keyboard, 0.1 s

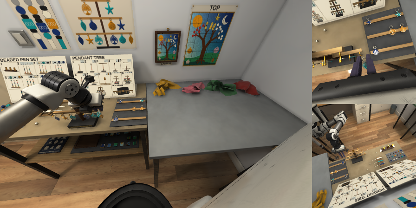R -283 353 372, -4 88 48, 100 0 9, 14. Base. Camera 483, 0 66 75, 100 0 0

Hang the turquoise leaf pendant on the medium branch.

> a18 r2 s8 i4 x14
